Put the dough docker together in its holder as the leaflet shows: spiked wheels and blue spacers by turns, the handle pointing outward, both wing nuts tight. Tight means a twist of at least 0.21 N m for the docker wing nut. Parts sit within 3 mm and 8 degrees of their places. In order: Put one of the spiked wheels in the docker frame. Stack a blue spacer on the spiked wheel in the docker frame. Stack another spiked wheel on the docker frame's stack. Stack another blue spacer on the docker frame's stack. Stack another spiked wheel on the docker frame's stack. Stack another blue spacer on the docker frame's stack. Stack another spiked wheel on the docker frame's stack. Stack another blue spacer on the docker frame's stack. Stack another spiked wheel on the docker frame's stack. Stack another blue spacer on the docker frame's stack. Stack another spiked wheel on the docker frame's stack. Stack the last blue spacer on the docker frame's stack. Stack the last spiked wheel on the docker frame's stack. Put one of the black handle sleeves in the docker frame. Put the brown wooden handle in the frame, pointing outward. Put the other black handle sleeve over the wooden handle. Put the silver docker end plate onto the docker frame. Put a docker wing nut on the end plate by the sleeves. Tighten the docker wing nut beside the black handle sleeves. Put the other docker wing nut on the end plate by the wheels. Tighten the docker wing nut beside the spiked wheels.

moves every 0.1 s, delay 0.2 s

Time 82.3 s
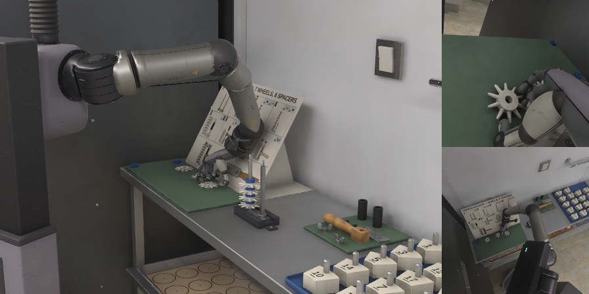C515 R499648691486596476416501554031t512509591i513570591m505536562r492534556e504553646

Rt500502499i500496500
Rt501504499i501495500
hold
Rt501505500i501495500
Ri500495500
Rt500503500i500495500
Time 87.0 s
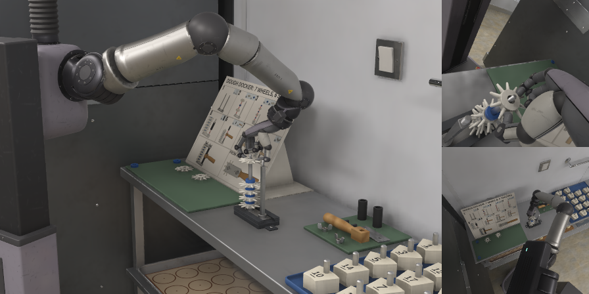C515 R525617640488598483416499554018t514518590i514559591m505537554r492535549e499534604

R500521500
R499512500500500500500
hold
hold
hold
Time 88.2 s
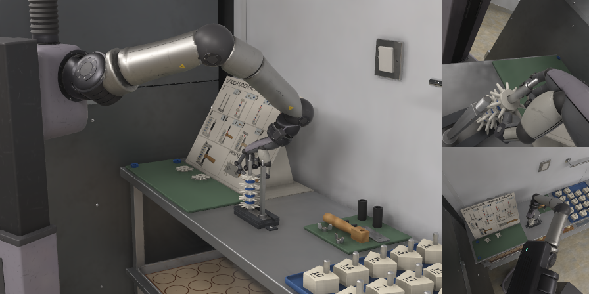C515 R525626640487598483416499554018t514518591i514560592m505537554r492535549e502541605

R496479528499506500500
R484484545498512501500t500500499m500499503r500499502
R467495557498518502500t500501500m500500505r500499504
R452505562498522502500t500501500m500500505r500499505
R443510562498525502500m500500505r500500504
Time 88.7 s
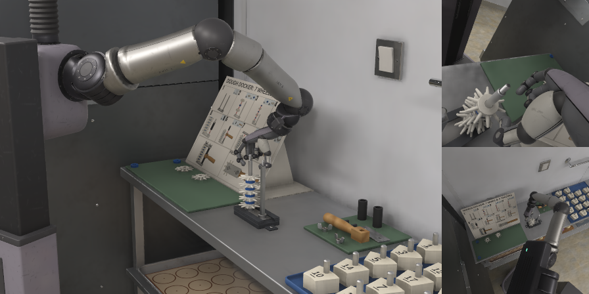C515 R524620647486597482419499559025t513513591i513564592m505537555r492535549e501537608

R439513562499527502500
R438513562499528503500
R438514563499528503500m500500501r500500501
R438514563499528503500m500500501
R437514562500528503500
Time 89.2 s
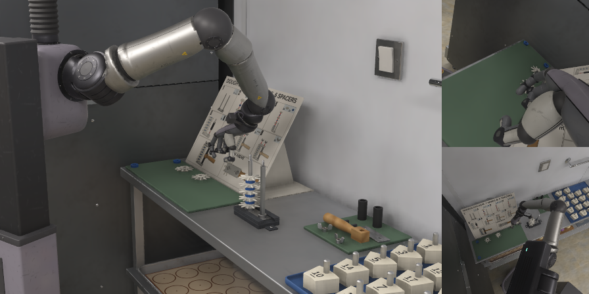C515 R503624673478596485443499582024t513514591i513564592m505537561r492534555e501533615

R437514562500528503500
R437514561500528503500
R437514562500528503500
R437514562501527503500
R437514562501527503500
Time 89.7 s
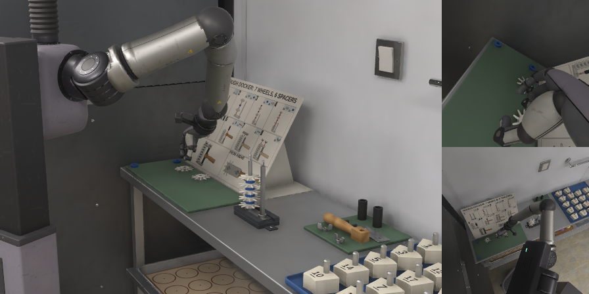C515 R477630698470595494478499598024t513514591i513564592m505537562r492534555e502534630

R437514561501528504500e492540560
R438514561502528504500
R440515557502527504500
R452518546502521503500
R465520531501514502500
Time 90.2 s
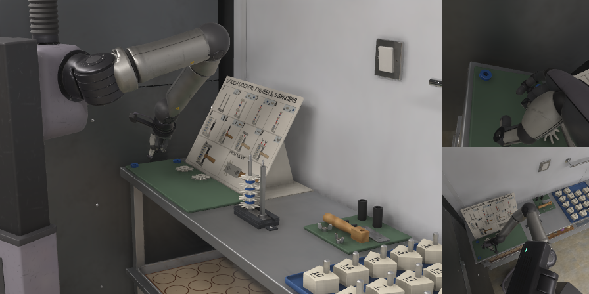C515 R455635722466594505513500599024t513514591i513564592m505537562r492534555e499546655

R481516517501508501500
hold
hold
hold
hold
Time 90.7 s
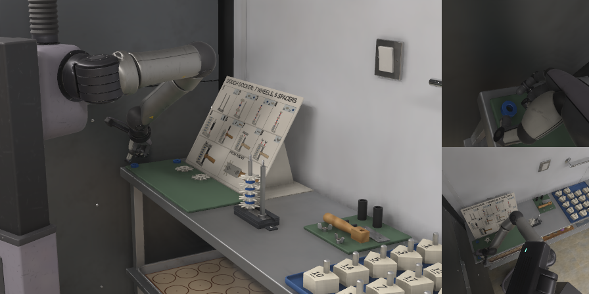C515 R439643737465593514536499593024t513514591i513564592m505537562r492534555e492557670

R500505502t500501500i500498499
R501509503t501504499i501495498m500500498r500500498
R501514503t500501500i500498500m499500500r499500500
R501514502t500503499i500497499m500500499r500500499
R500511501500500499500t500500501i500502501m500500501r500500501
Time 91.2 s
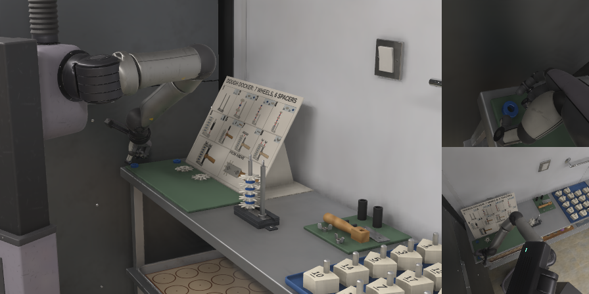C515 R439644738465593515536499593023t513514591i513563591m505537562r492534555e492559671

hold
hold
Rt500499500
hold
hold
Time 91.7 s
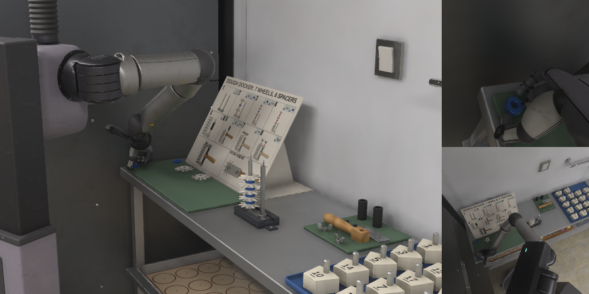C515 R439648738466593515536499593021t514516591i514563592m505537562r492534555e491562671

Rt500505500i500495500
hold
Ri500495500
Ri501495500
Ri501495500
Rt501502500i501495500
Rt500499499i500499499
